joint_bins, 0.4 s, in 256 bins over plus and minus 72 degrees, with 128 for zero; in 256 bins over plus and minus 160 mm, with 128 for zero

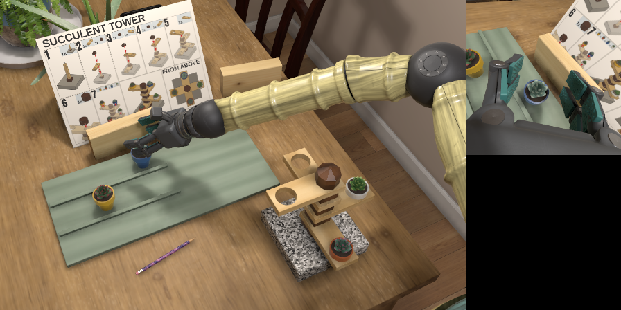R joints 107 19 50 85 56 8 61, 960 87 125, 57 58 -58, 71 -70 0, 70. Torso joints 582. Camera 94 272 1123, 56 -29 -78, -43 -90 2

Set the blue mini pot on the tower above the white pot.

123 127 131 125 125 129 128 158 128
